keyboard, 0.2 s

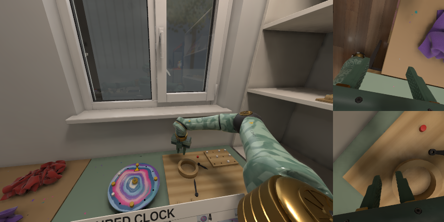R 93 484 566, 6 98 17, 92 1 -39, 28. L -566 392 -1, 0 100 -1, -17 1 99, 70. Base. Camera 574, 0 35 94, 100 0 0

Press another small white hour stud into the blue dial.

R> d50 w18 i1 q1 l1
